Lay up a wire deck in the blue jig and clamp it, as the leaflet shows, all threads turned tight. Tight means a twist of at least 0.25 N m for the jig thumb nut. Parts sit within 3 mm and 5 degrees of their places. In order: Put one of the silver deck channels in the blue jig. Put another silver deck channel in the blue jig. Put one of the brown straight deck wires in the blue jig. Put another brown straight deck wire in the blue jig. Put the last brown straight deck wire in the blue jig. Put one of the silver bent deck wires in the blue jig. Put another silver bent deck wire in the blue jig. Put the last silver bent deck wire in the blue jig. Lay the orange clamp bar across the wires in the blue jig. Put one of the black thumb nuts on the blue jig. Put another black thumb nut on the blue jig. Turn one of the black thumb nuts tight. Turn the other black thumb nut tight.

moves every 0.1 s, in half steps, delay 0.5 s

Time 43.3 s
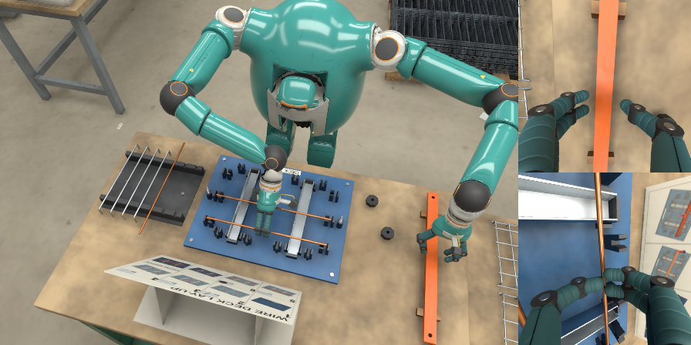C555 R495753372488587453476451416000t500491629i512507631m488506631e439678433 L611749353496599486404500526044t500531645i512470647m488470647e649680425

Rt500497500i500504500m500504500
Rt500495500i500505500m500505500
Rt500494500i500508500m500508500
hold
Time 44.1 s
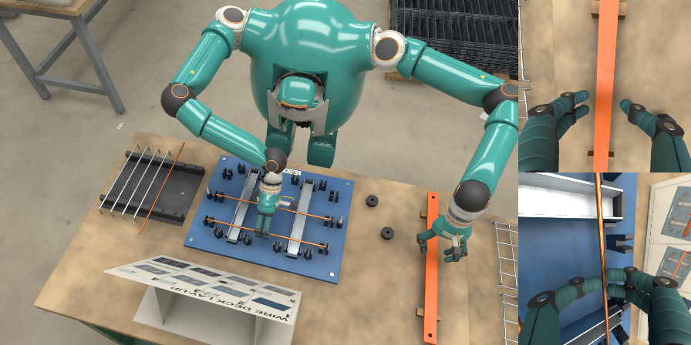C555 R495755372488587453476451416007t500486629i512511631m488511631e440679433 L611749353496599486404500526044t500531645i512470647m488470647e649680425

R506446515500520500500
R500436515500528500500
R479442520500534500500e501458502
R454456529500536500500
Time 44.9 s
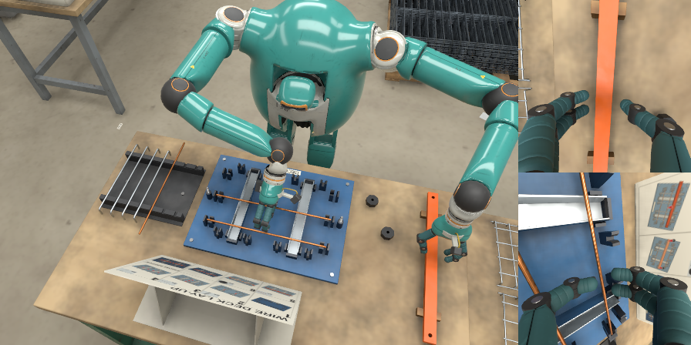C555 R495743376479587456463451421016t500483629i512516631m488516631e441671432 L611749353496599486404500526044t500531645i512470647m488470647e649680425

R427500537502538501500
R427502537500536500500
R425502537500536500500
R426500539500536500500
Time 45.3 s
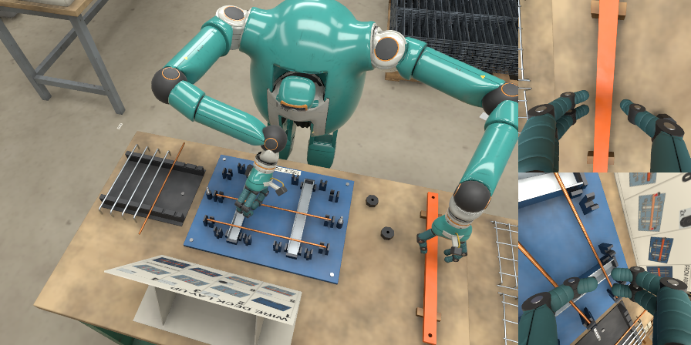C555 R483738382470587461445451432016t500483629i512516631m488516631e435668435 L611749353496599486404500526044t500531645i512470647m488470647e649680425

R428500539502536499500
R428500539502536501500
R427500537501536502500
R425500537500536500500
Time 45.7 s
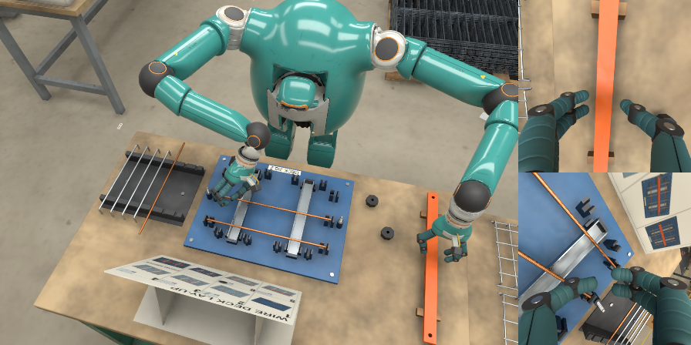C555 R465738392459587473427451452016t500483629i512516631m488516631e424667442 L611749353496599486404500526044t500531645i512470647m488470647e649680425

R425502537500538500500
R427504537500538500500
R427510535501536502500
R429520534501536502500
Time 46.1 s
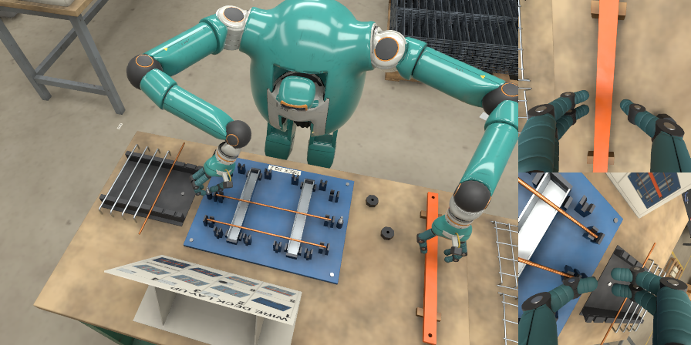C555 R449738400453587485417451473016t500483629i512516631m488516631e415667450 L611749353496599486404500526044t500531645i512470647m488470647e649680425

R435530528500534500500
R446538521500530500500
R461538515500524500500e494512508
R475532507500518500500
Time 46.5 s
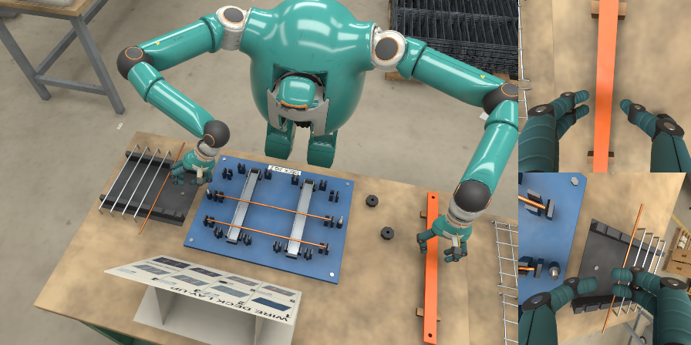C555 R433738409451587499413451497016t500483629i512516631m488516631e407667459 L611749353496599486404500526044t500531645i512470647m488470647e649680425

R488518503500510500500
hold
R500500500
R499500498500500500500
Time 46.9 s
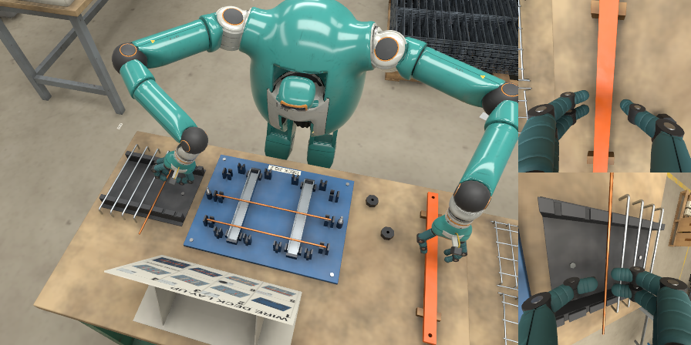C555 R421744414452587510414451515016t500483629i512516631m488516631e404670463 L611749353496599486404500526044t500531645i512470647m488470647e649680425

hold
R500500500
hold
hold
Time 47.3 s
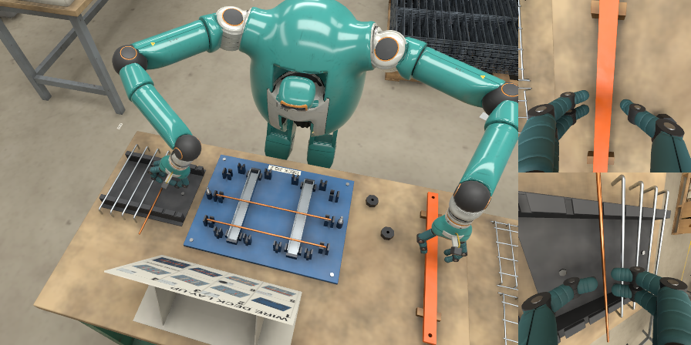C555 R417749415453587514416451523016t500483629i512516631m488516631e403671463 L611749353496599486404500526044t500531645i512470647m488470647e649680425

R494512502
R487522504
R485526504
R487524504
R491520505
R494512502t500505500i500496500m500496500
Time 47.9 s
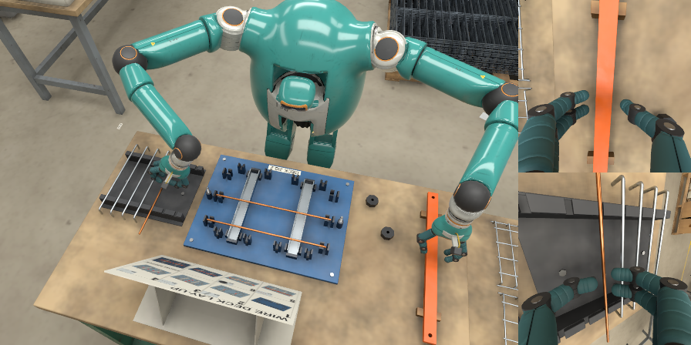C555 R417749415453587514416451523016t500483629i512516631m488516631e403671463 L611749353496599486404500526044t500531645i512470647m488470647e649680425

R496506501t500506500i500495500m500495500
R496504501i500495500m500495500
Rt500504500i500495500m500495500
Rt500503500i500495500m500495500
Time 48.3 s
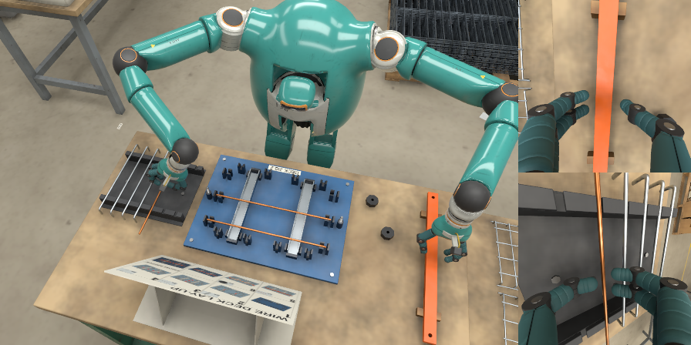C555 R414754416453587514416451523016t500483629i512516631m488516631e403674464 L611749353496599486404500526044t500531645i512470647m488470647e649680425

Rt500503500i500495500m500495500
Rt500499500i500495500m500495500
Rt500502498i500498498m500498498
R500502500i500499498
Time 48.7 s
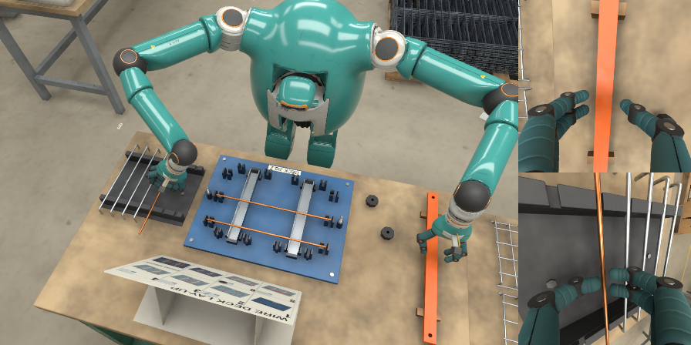C555 R414756416453587514416451523007t500488629i512512631m488512631e402674465 L611749353496599486404500526044t500531645i512470647m488470647e649680425

R500502500t500504498i500498498m500498498
R500496500
R500488500t500504498i500497499m500497499
R500472500t500505498m500496499
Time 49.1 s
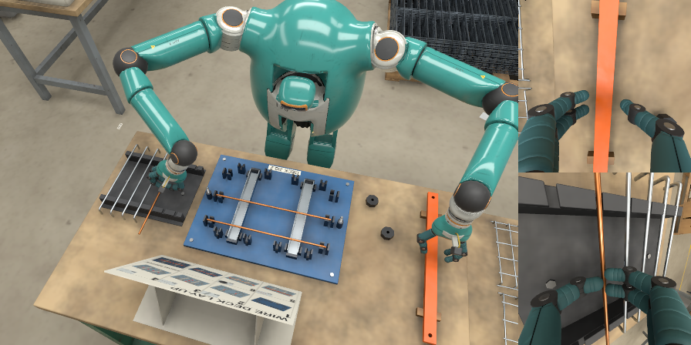C555 R413756416453587514416451523001t500490630i512507631m488507631e402674465 L611749353496599486404500526044t500531645i512470647m488470647e649680425

R502458499500496500500t500505497i500496498
R515446500500484500500t500506497m500496498
R534444501499474498500
R554452500499466498500t500507496i500495498m500495497
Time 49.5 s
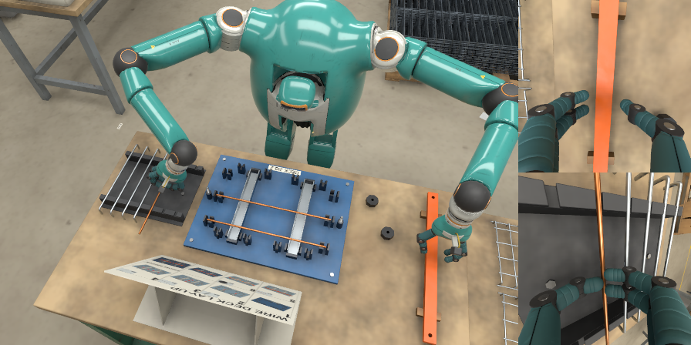C555 R413756416453587514416451523000t500490629i512507630m488507630e402674465 L611749353496599486404500526044t500531645i512470647m488470647e649680425

R571470501501464498500
R581484500501464498500t500508495i500493497m500493497
R585494499501464498500
R584498497499464498500t500509494i500493496m500492496e523496464
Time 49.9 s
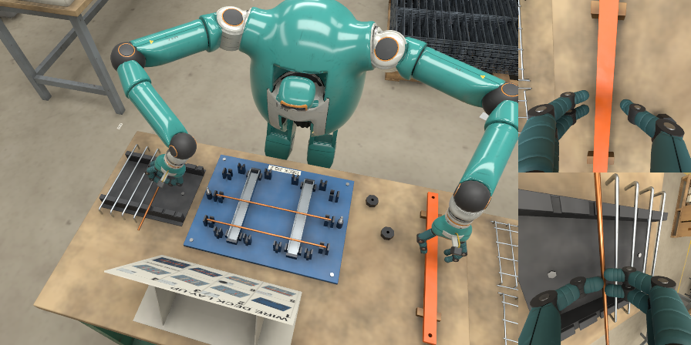C555 R416746416452587510414451516000t500490630i512507630m488507631e401668467 L611749352496599486404500526044t500531645i512470647m488470647e649680425

R583500500501462498500
R583500500501464498500t500511493i500492495m500492495
R583500500501464496500
R583500500501464496500
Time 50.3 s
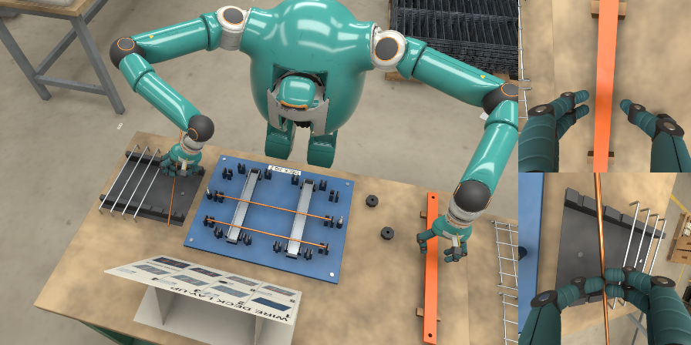C555 R429740416452588499412452496000t500490630i512507631m488507631e403667465 L611749353496599486404500526044t500531645i512470647m488470647e649680425

R583500500501464498500t500512491i500491494m500491494
R583500500501462498500
R582500498501462498500
R582500498501464498500t500513490i500490493m500490493e546498463
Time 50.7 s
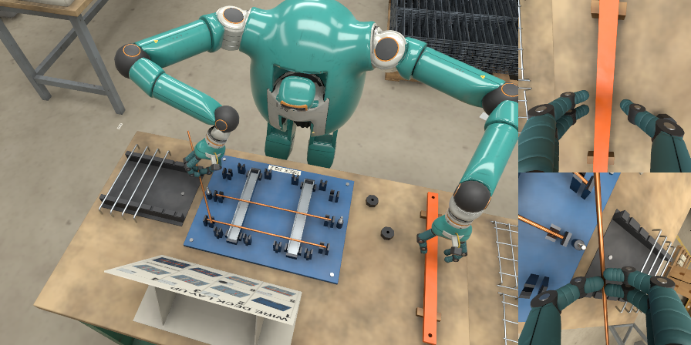C555 R449740416456589485417454469000t500490630i512507631m488507631e410667455 L611749353496599486404500526044t500531645i512470647m488470647e649680425

R583500500501464498500
R583500500501464498500t500514489i500489493m500489493
R583502500503462497500 L501502502
R582502498503462497500
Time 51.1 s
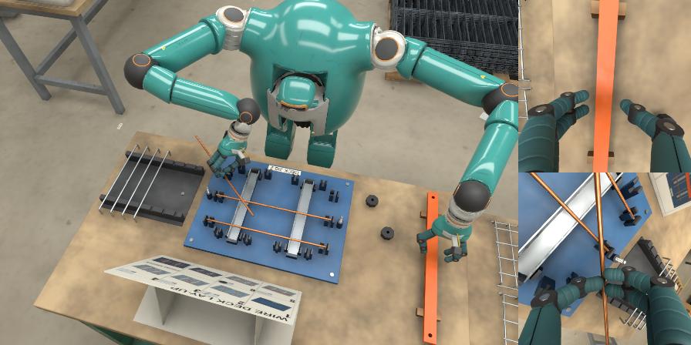C555 R467740416464590474428456446000t500490630i512507631m488507631e419668446 L611749352496599486404500526044t500531645i512470647m488470647e649680425

R581504499501464498500t500515488i500488492m500488492
R574514498502466499500
R564524499502468499500t500516487i500487492m500487491
R543532498501472498500
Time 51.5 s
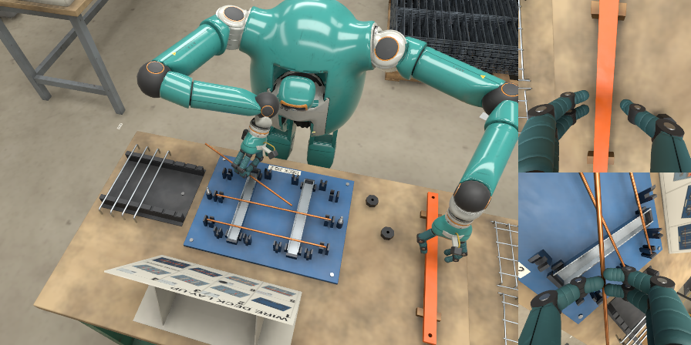C555 R485740416474591467445458428000t500490630i512507631m488507631e430668438 L611749353496599486404500526044t500531645i512470647m488470647e649680425

R521532500501480498500t500517486m500486491
R506520500500490500500
R502508501500496500500t500518486i500486491
hold
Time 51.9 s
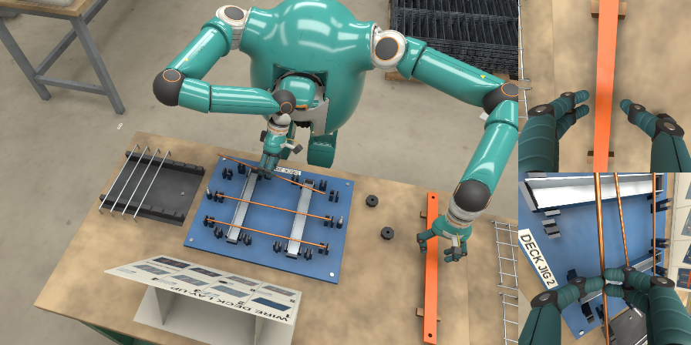C555 R500741415483591463463459417000t500490630i512507631m488507631e438670434 L611749353496599486404500526044t500531645i512470647m488470647e649680426

hold
hold
R498508501
R496516501
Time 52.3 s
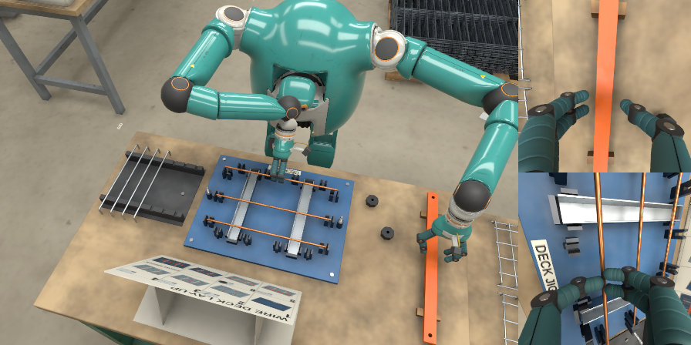C555 R507747415489592462475460412000t500490630i512507631m488507631e441674432 L611749353496599486404500526044t500531645i512470647m488470647e649680426

R496520501
R498518501
R500516500
R500512500
R500510500
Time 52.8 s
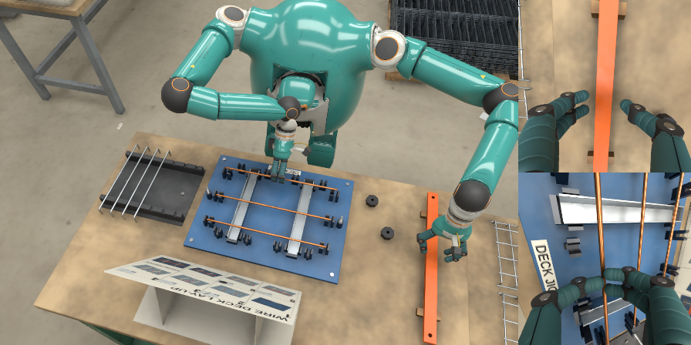C555 R507748415489592462476460411000t500490630i512507631m488507631e441674432 L611749353496599486404500526044t500531645i512470647m488470647e649680426

R500510500t500514489i500489493m500489493
R500508500t500505497i500496498m500496498
R500504500t500499500i500501500m500501500
Rt500498500i500502500m500502500
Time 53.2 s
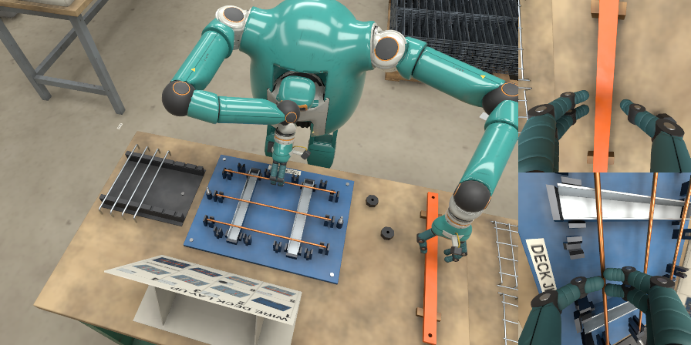C555 R506752415489592462476460411000t500490630i512507631m488507631e441677432 L611749353496599486404500526044t500531645i512470647m488470647e649680426

Rt500496500i500504500m500504500
R500500500t500495500i500505500m500505500
Rt500494500i500508500m500508500
Rt500496499
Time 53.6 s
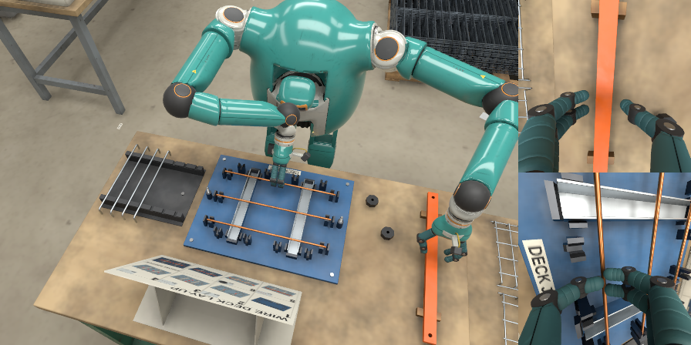C555 R506755415489592462476460411000t500490630i512507631m488507631e441678432 L611749353496599486404500526044t500531645i512470647m488470647e649680426

hold
hold
R501490504500504500500i500500499m500500499
R503474510500508500500
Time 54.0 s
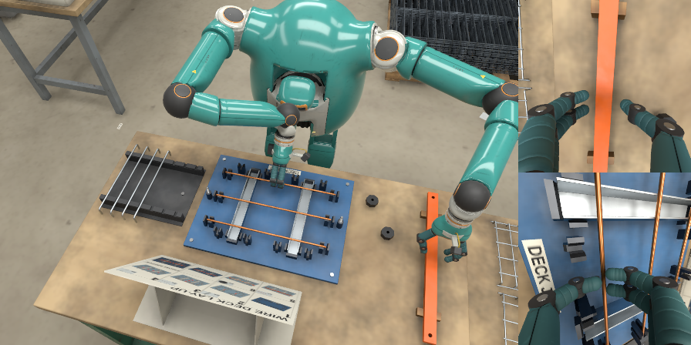C555 R506755415489592462476460411007t500486630i512511631m488511631e441679432 L611749353496599486404500526044t500531645i512470647m488470647e649680426

R499454513500516500500
R493440512502524499500
R470446510502532499500
R438466509502536499500
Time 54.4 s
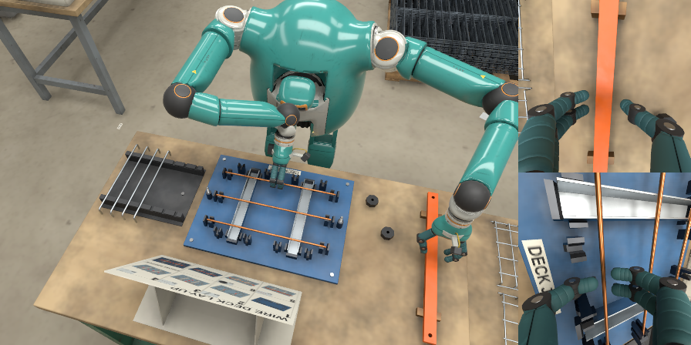C555 R506755415489592462475460412016t500483629i512516631m488516631e441678432 L611749353496599486404500526044t500531645i512470647m488470647e649680426

R417484506502536499500
R410494506501536498500
R410498506502536499500
R410498506502536499500e438488544
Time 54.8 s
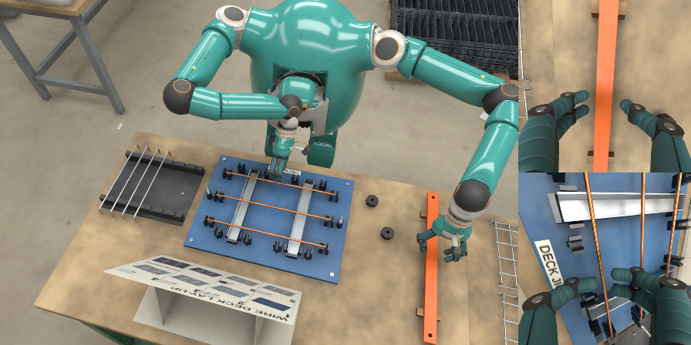C555 R506746418485592464466461415015t500483629i512516630m488516630e442674432 L611749353496599486404500526044t500531645i512470647m488470647e649680426

R410500506502538499500
R410500506502538499500
R410500504502536499500
R410500504501536498500
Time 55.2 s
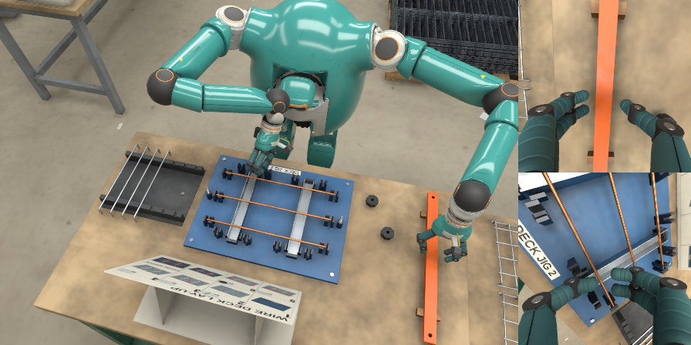C555 R490741419477593470444462426015t500483629i512516630m488516630e430671438 L611749353496599486404500526044t500531645i512470647m488470647e649680426

R410500506501536498500
R412498506500536500500
R410500506500536500500
R408500505500538500500
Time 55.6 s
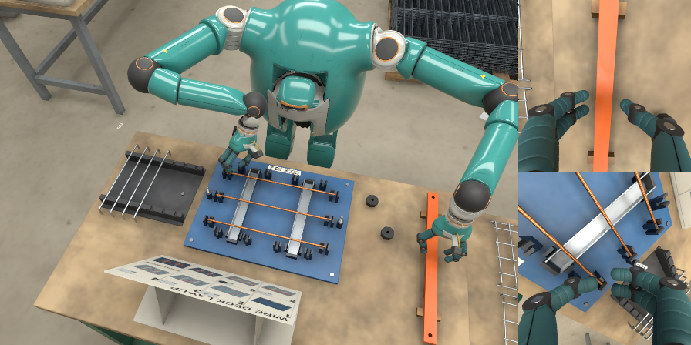C555 R468741421470593480424464447015t500483629i512516630m488516630e413669452 L611749353496599486404500526044t500531645i512470647m488470647e649680426

R408500505501538498500e470486558
R410500504499536498500
R410500506499536498500
R410506506499536498500
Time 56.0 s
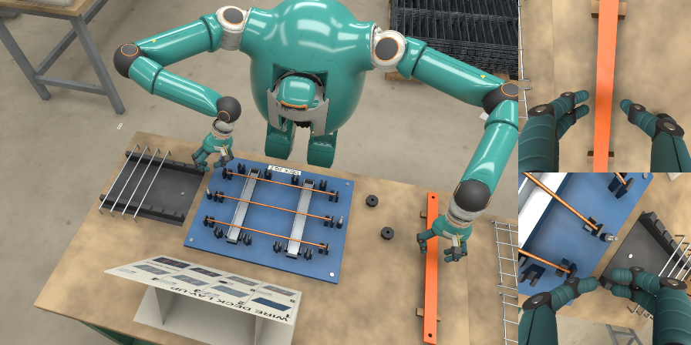C555 R451741422468594488413465466015t500483629i512516630m488516630e405668462 L611749353496599486404500526044t500531645i512470647m488470647e649680426

R416512504500534500500
R425522506500532500500
R443528505499526498500
R466530503499520498500
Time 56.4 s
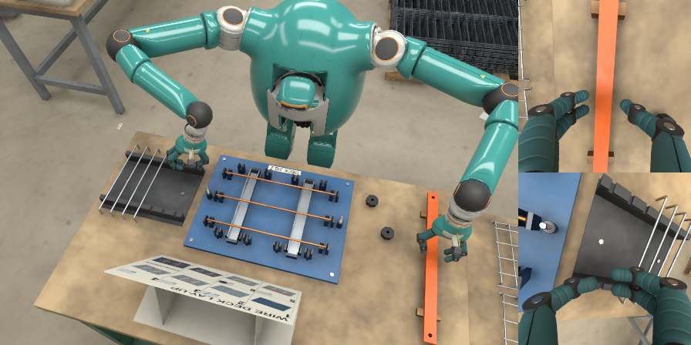C555 R429741423467594498406467494015t500483629i512516630m488516630e397665477 L611749353496599486404500526044t500531645i512470647m488470647e649680426

R482522503500512500500
R494512502
hold
hold
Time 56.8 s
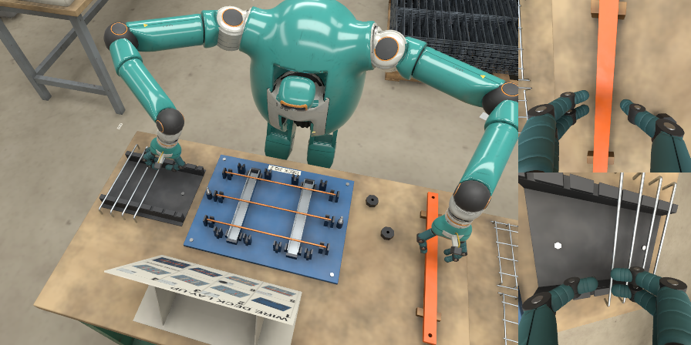C555 R412744425469595507407468518015t500483629i512516630m488516630e395667483 L611749353496599486404500526044t500531645i512470647m488470647e649680426

hold
R496514499
R491528498500502500500
R489532499
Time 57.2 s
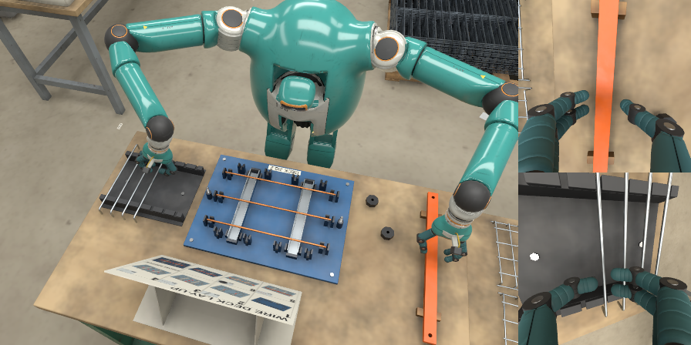C555 R408748425470595509408469525015t500483629i512516630m488516630e394668483 L611749353496599486404500526044t500531645i512470647m488470647e649680426

R490526501
R494518502
R496514501t500504500i500496500m500496500
R498510501t500505500i500495500m500495500
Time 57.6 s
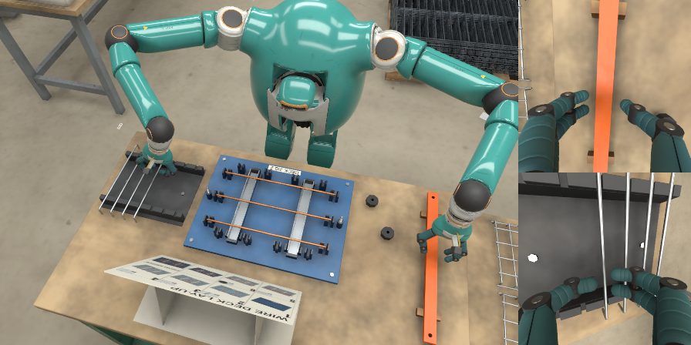C555 R408750425470595509408469525015t500483629i512516630m488516630e394668483 L611749353496599486404500526044t500531645i512470647m488470647e649680426

R498506501
Rt500504500i500495500m500495500
Rt500503500i500495500m500495500
Rt500503500i500495500m500495500
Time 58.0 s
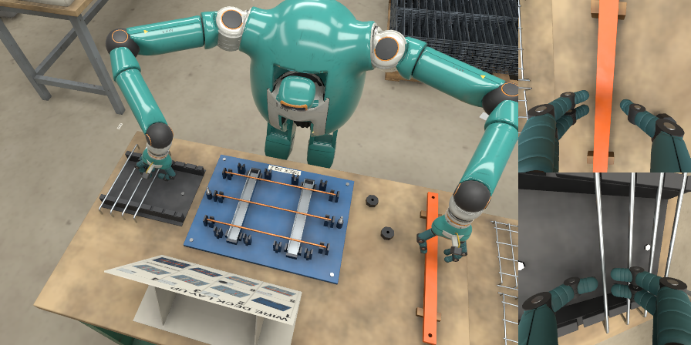C555 R406756425470595509409469526014t500483629i512515630m488515630e394671482 L611749353496599486404500526044t500531645i512470647m488470647e649680426

Rt500501500i500498500m500500501
R500500500t500505496i500496497m500496497
Rt500511492i500491494m500491494
Rt500515488i500487491m500487491
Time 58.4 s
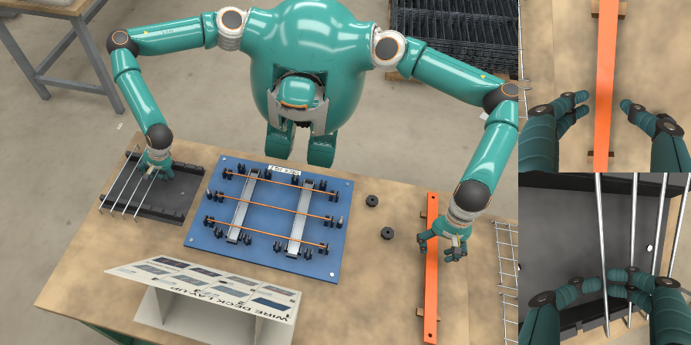C555 R406756425470595509409469526003t500489629i512509630m488509631e394672482 L611749353496599486404500526044t500531645i512470647m488470647e649680426

Rt500513491i500489493m500488493
Rt500515490i500488493m500487493
R500496500
R500492500i500487493
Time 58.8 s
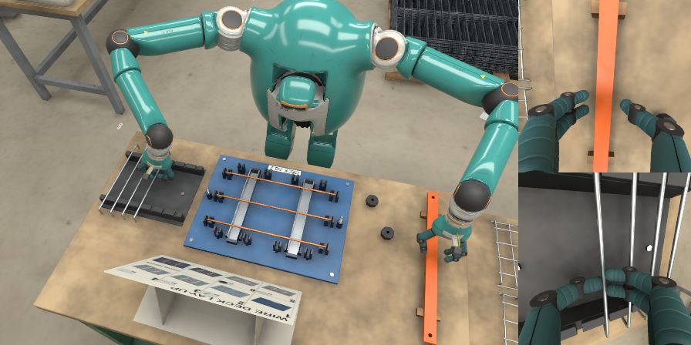C555 R406756425470595509409469526001t500490629i512508630m488508630e394672482 L611749353496599486404500526044t500531645i512470647m488470647e649680426

R500488500i500487492m500487492e502488499
R500484500
R500472500
R502460499
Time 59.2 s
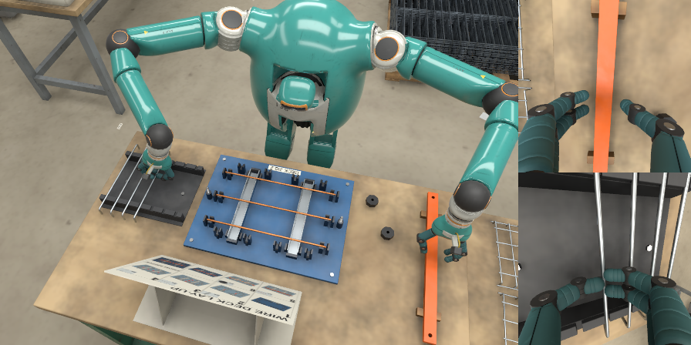C555 R406756425470595509409469526000t500491628i512507630m488507630e394671482 L611749353496599486404500526044t500531645i512470647m488470647e649680426

R517444495
R537438490
R566450484
R591468477
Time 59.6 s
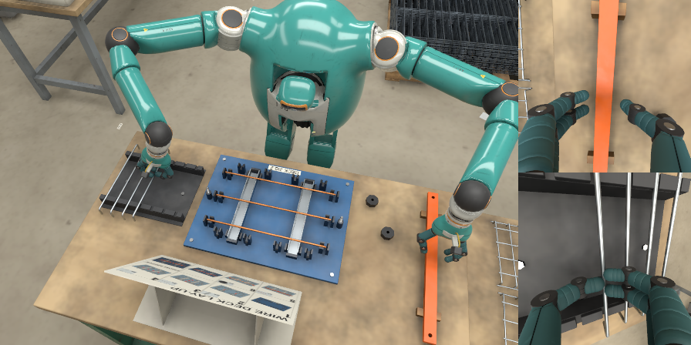C555 R406752425470595509409469526000t500491629i512507630m488507630e394669483 L611749353496599486404500526044t500531645i512470647m488470647e649680426

R604486471
R608496472500500500500e536506421
R608500472e544504419
R608500472e550508420
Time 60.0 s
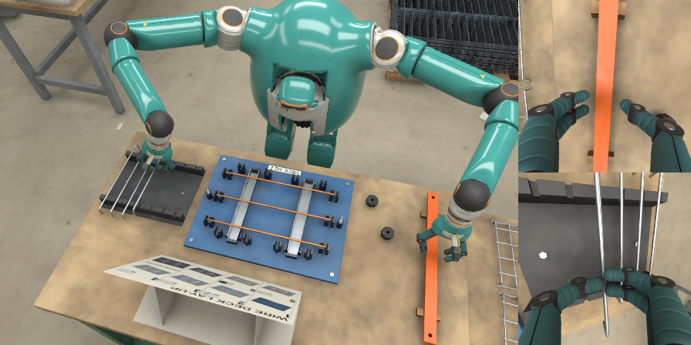C555 R414740423470595509409469526000t500491629i512507630m488507630e396665481 L611749353496599486404500526044t500531645i512470647m488470647e649680426

R608500472e557512420
R608502472498500499500e562512423
R608502472e569510427
R608498472
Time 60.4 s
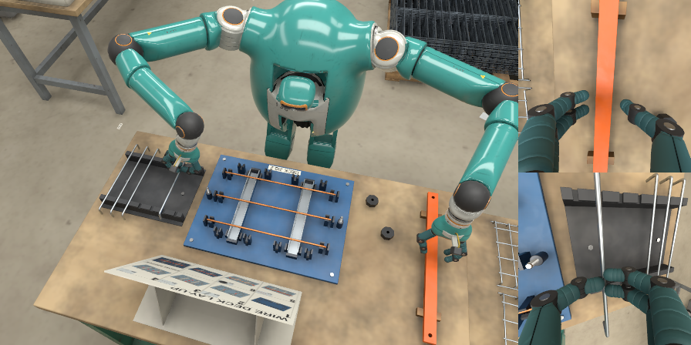C555 R434739418469595509409468525000t500491629i512507630m488507630e401666469 L611749353496599486404500526044t500531645i512470647m488470647e649680425

R607498473
R605502473
R595504476
R580506480
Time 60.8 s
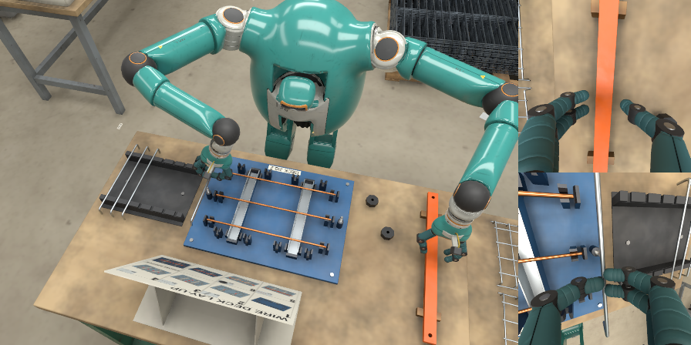C555 R460739412470595509409468526000t500491629i512507630m488507630e417669448 L611749353496599486404500526044t500531645i512470647m488470647e649680425

R558510486
R539512491
R519510495
hold
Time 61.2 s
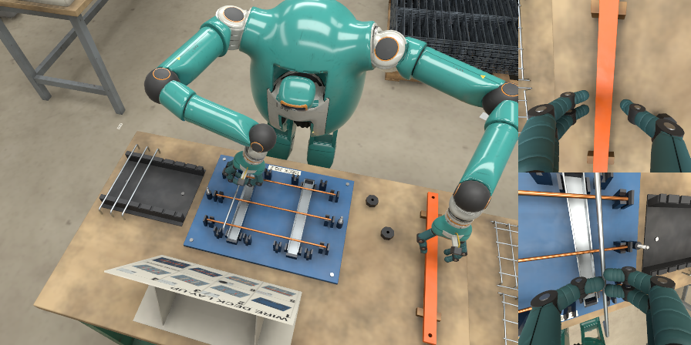C555 R482739406470595509409468526000t500491629i512507630m488507630e435671435 L611749353496599486404500526044t500531645i512470647m488470647e649680425

R500502500498500501500
R500500500
hold
hold
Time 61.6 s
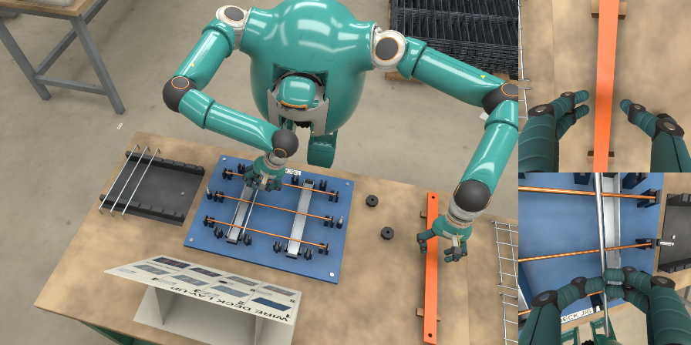C555 R492741404470595509409468526000t500491629i512507630m488507630e443673431 L611749353496599486404500526044t500531645i512470647m488470647e649680426

hold
R498512501499500488500
R498524499497498480500
R498532499498498486500
R500532500
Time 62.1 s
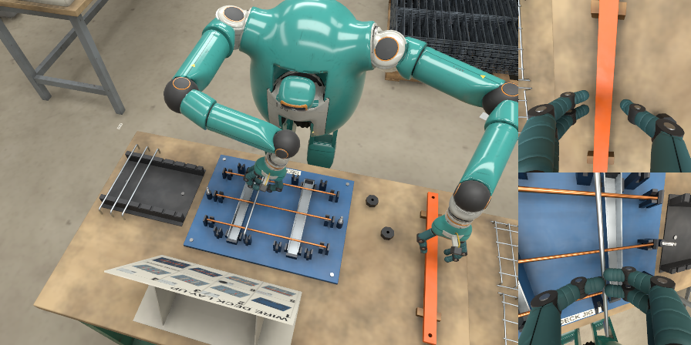C555 R492741404470595508409468526000t500491629i512507630m488507630e443673431 L611749353496599486404500526044t500531645i512470647m488470647e649680426

R502530499
R500524500
R500520500
R500516500
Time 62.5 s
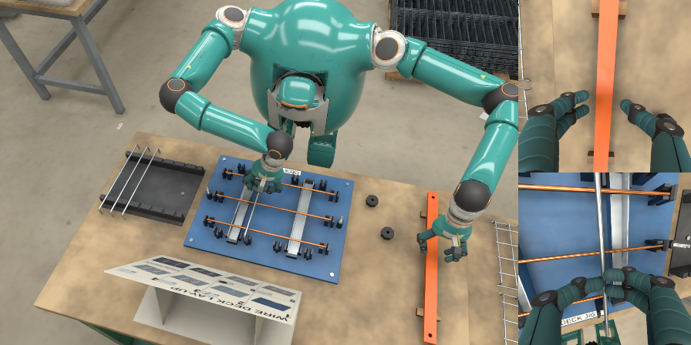C555 R492745404478597507406477526000t500491629i512507630m488507630e439675433 L611749353496599486404500526044t500531645i512470647m488470647e649680426

R500512500
R500510500t500511493i500490494m500490494
R500508500t500504498i500496498m500496498
R500506500t500499500i500501500m500501500
